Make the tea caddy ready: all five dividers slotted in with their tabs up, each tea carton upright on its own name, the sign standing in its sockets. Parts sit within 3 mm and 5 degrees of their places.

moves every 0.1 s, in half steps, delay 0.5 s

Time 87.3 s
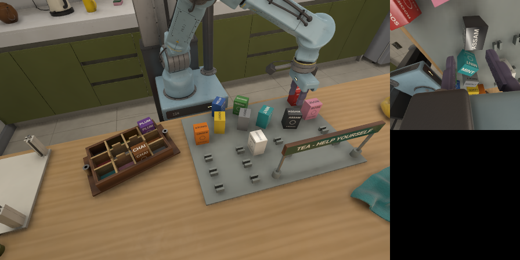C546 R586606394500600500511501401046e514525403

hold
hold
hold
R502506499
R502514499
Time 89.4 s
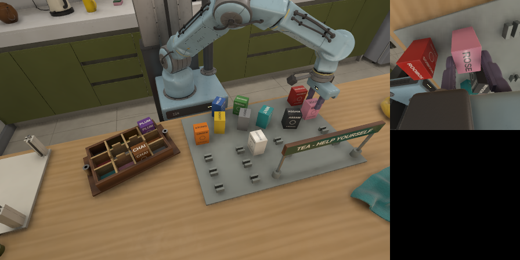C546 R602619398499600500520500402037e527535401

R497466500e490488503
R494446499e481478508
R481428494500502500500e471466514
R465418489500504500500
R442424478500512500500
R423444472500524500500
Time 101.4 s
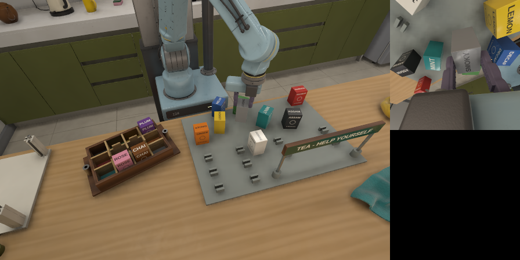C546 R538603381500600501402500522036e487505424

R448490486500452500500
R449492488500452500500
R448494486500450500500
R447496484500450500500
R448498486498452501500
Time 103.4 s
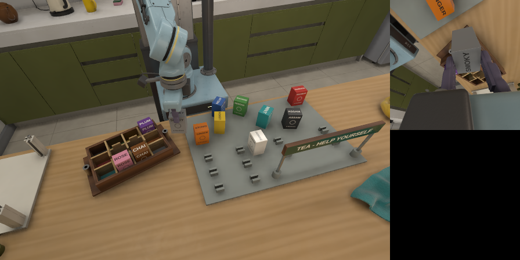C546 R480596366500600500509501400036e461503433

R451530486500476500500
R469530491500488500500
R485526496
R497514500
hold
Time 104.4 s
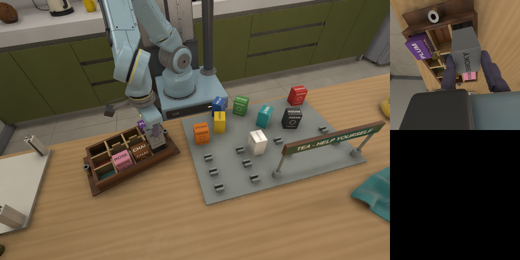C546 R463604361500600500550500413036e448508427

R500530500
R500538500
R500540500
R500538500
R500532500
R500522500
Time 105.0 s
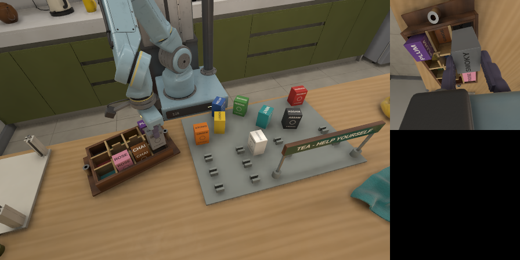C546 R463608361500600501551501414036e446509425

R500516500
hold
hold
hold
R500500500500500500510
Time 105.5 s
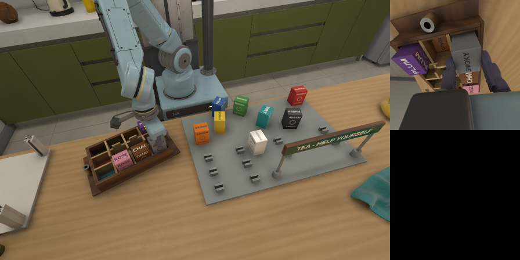C546 R463617361500600501551501414036e444512419

R500500500500500500508
hold
hold
R498494501
R498482504
R506468505
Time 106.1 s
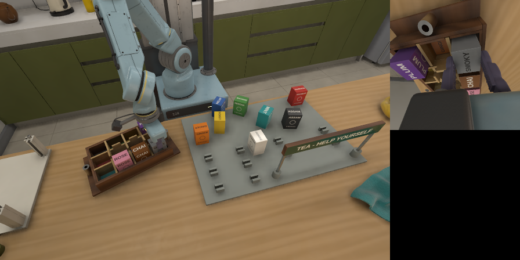C546 R463619361500600500551501414042e444513419

R520456508
R547454513500498500500e527478527
R575464522500492500500e536480523
R596476530500488500500e545482514
R604484531500486500500e545486507
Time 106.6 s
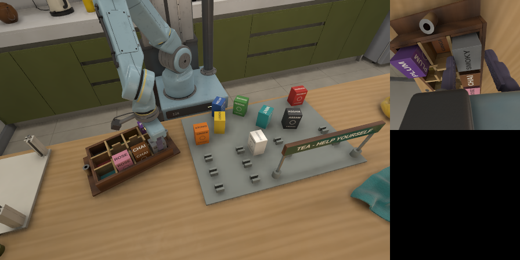C546 R462616362500600500551501414044e445511422

R605490533500486500500e542490499
R605496533500486500500
R605498533500486500500
R605500533500486500500
R605500533502486499500
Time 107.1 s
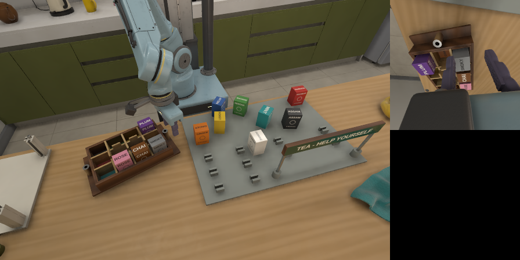C546 R480606367500600500556500417044e456506427

R604500531502486499500
R604500531500486500500
R608502533499486498500
R607504531499486498500
R604508531502486499500
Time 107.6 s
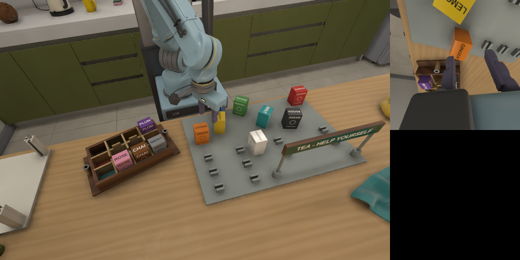C546 R509605376499600500567501425044e467505423

R597514528502488499500
R586520527500490500500
R563524519
R534524510499498498500
R511518502
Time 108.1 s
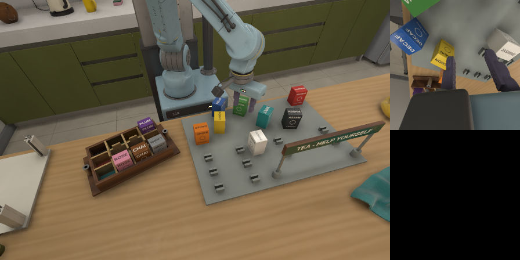C546 R538606384499600500576501435044e480509414

R501508502
hold
R500500500
hold
R500504500
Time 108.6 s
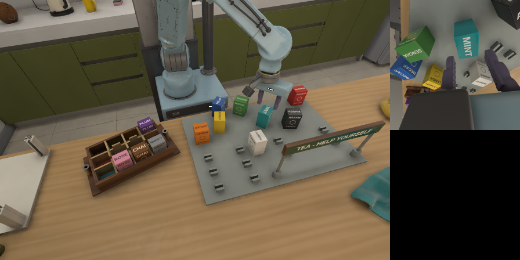C546 R554612389499600500580501440044e491514408

R498510501
R500518500e499510486
R500526500
R502528499
R504520499
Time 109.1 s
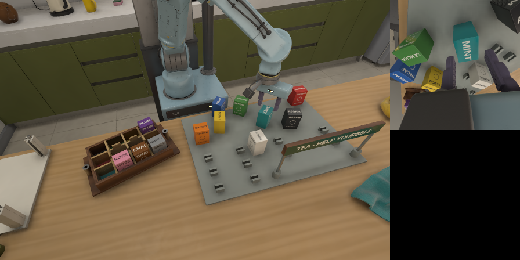C546 R555613389500600500580500440044e491514408

R503512498
hold
hold
hold
R500500500500500500491
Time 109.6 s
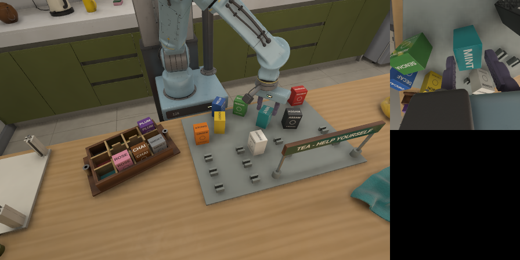C546 R555619389499600500580500440044e492517404

hold
hold
hold
R500494500500500500496
R500484500
R496468498
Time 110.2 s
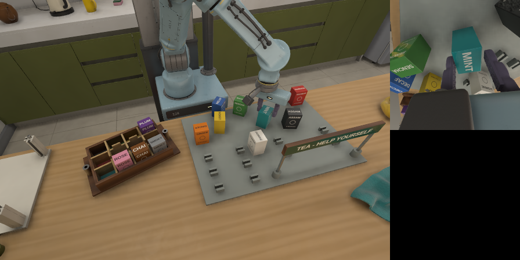C546 R555619389499600500580500440037e493517404

R486450495
R471438487500506500500
R449434478502518499500
R437444471502532499500
R437460471500542500500
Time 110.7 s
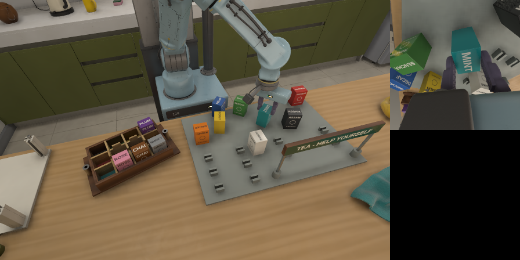C546 R555616389500600500580500440036e491516405

R443478472501546502500
R443486472501550502500
R444488474500550500500
R447490474500550500500
R444494474500550500500
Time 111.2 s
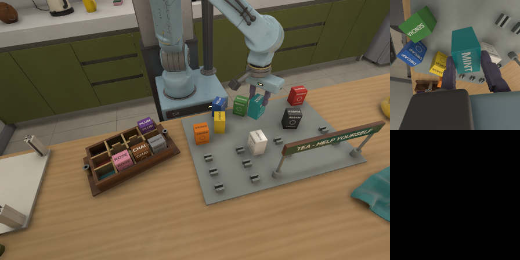C546 R542601383501600500565500424036e480508417

R444498474500550500500
R445498475498550501500
R446498473500550500500
R447500474500548500500
R444500474500548500500
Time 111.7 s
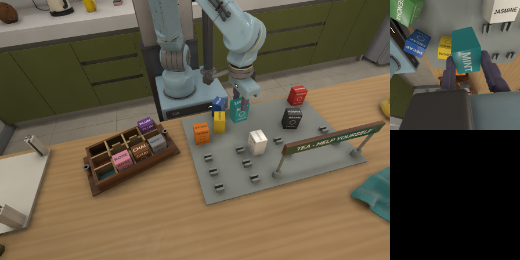C546 R527598376500600500523500403036e476504424

R444500474500550500500
R444500474500550500500
R445500475500550500500
R447500474500548500500
R446500473501548502500
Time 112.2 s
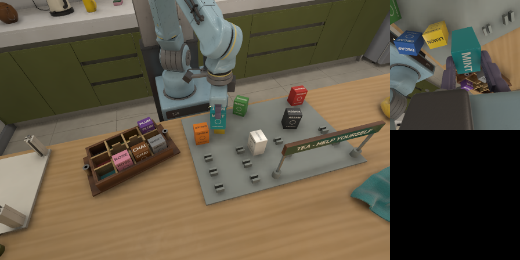C546 R512597369500600500477500403036e473503427

R444500474501550502500
R444500474498550501500e483504493
R447498474498550501500
R445500475500550500500
R445500475500550500500
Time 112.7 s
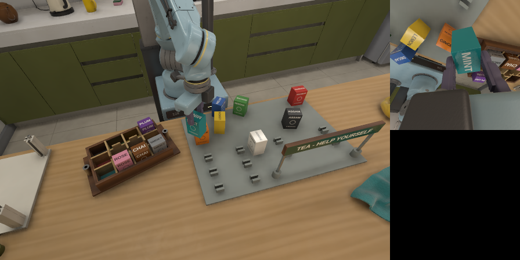C546 R497597362500600500436500423036e471504427

R444500474500548500500
R446500473500550500500
R446500473500550500500
R444500474500548500500
R444500474500548500500
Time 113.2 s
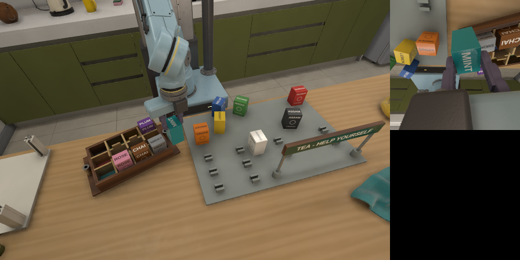C546 R482597355500600500408500462036e467505424

R445500475500550500500
R445500475500550500500
R444500474500550500500
R444500474501550502500
R447500474501548502500
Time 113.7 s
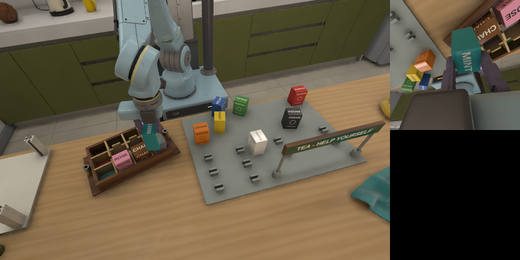C546 R465597347500600500401500512036e463507420

R447500474498550501500
R444500474498550501500
R441500473500548500500
R437502471500548500500
R436510470500540500500e471528470
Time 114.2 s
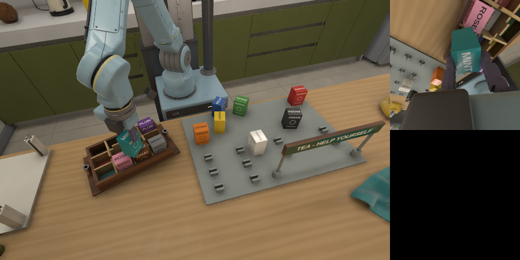C546 R452597341499600501414499552036e460511414

R443524472500524500500
R456532480500512500500
R479530491
R493520497
hold
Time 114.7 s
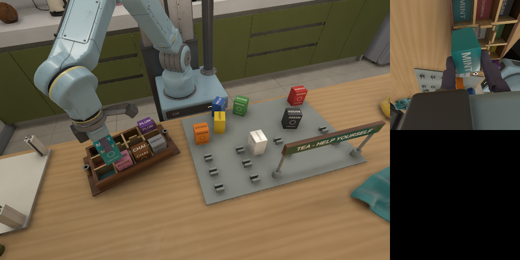C546 R436598334499600501445499583036e455516407

hold
hold
R502500499
hold
R502500499
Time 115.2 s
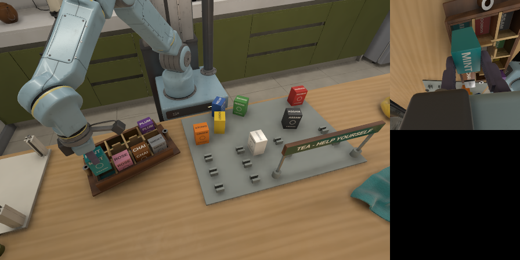C546 R430604331499600501449499586036e451521403

R502500499
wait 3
R500502500500502500500
R502506499
R502518499
R500532500
R500540500
R500542500
